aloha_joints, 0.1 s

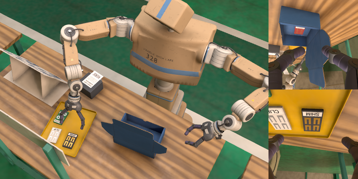R joints 106 47 -122 93 -44 -11 39, 550 -341 954, 53 6 -85, -11 99 0, 103, tips 0 -61 146, 0 59 147. L joints 117 66 -115 106 -43 29 -17, 435 259 1068, 24 -67 -71, 94 33 1, 29, tips 0 23 146, 0 -22 146. Torso joints 528. Base. Camera 1107 272 2333, -53 -23 -81, -40 92 0
[2.042, 1.154, -2.002, 1.849, -0.751, 0.512, -0.304, 0.23, 0.000, 0.023, 0.146, 0.000, -0.022, 0.146, 1.855, 0.812, -2.129, 1.632, -0.764, -0.194, 0.677, 0.82, 0.000, -0.061, 0.146, 0.000, 0.059, 0.147, 0.528, 0.000, 0.000, 0.000]

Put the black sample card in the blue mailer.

[2.042, 1.153, -2.002, 1.848, -0.751, 0.512, -0.304, 0.23, 0.000, 0.024, 0.146, 0.000, -0.022, 0.146, 1.841, 0.787, -2.125, 1.588, -0.756, -0.178, 0.668, 0.64, 0.000, -0.048, 0.146, 0.000, 0.048, 0.147, 0.528, 0.000, 0.000, 0.000]
